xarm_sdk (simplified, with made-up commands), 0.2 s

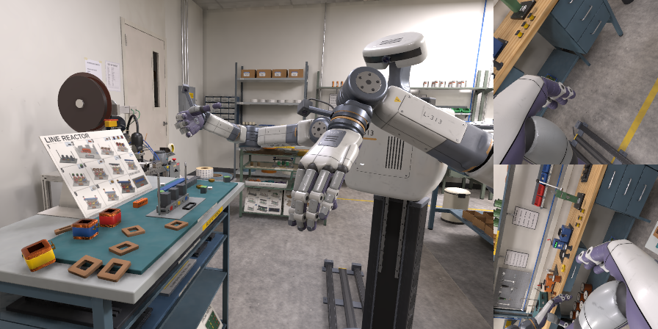R 535 -357 1213, 13 97 20, 95 -6 -32, 96, tips 15 -12 123, 21 106 124, 4 106 125, -13 107 122, -28 104 102. L 645 73 1060, 0 0 -100, -100 0 0, 96, tips 15 12 123, 21 -106 124, 4 -106 125, -13 -107 122, -28 -104 102. Base. Camera 1085 316 1223, -73 -66 -18, -68 74 2
right.set_servo_cartesian([535.4, -356.7, 1213.5, -57.9, -67.9, -37.7])
right.set_gripper_position(850)
right.move_thumb(15.0, -12.0, 123.1)
right.move_index(21.1, 105.7, 124.2)
right.move_middle(4.0, 106.2, 125.3)
right.move_ring(-12.5, 106.7, 121.6)
right.move_little(-28.1, 104.4, 102.2)
left.set_servo_cartesian([645.4, 73.3, 1059.7, 179.9, 0.0, -90.0])
left.set_gripper_position(850)
left.move_thumb(15.0, 12.0, 123.1)
left.move_index(21.1, -105.6, 124.2)
left.move_middle(4.0, -106.2, 125.3)
left.move_ring(-12.6, -106.9, 121.5)
left.move_little(-28.2, -104.4, 102.2)
base.move(0.0, 0.0, 0.0)

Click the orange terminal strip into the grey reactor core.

right.set_servo_cartesian([602.1, -452.0, 1203.5, -41.2, -41.4, -68.9])
right.move_thumb(14.9, -11.9, 123.1)
left.set_servo_cartesian([645.3, 73.5, 1059.5, 179.9, 0.0, -90.0])
